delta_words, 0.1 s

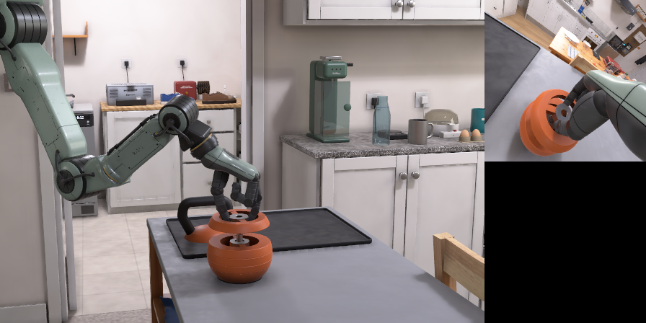R -10 387 1413, 2 100 0, 100 -2 4, 21, tips 20 29 149, 20 84 150, 8 54 75, -13 52 67. Camera 529, 0 18 98, 100 0 0

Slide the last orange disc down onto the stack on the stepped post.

R left 1 down 13 tipaway 0 close 15t503529491i505470491m500500500r500500500
